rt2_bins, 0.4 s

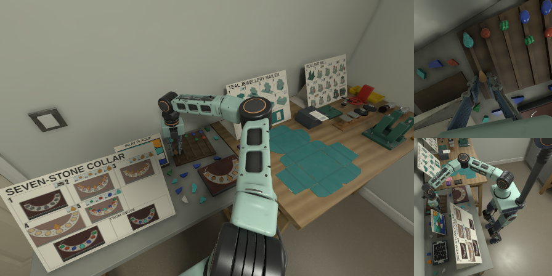R 606 -61 897, 1 3 -100, -20 -98 -3, 22. Base. Head -29 43. Camera -7 95 1557, 64 -35 -68, -48 -88 0

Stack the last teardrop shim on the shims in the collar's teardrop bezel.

0 126 127 137 128 128 129 220 128 128 128 128 128
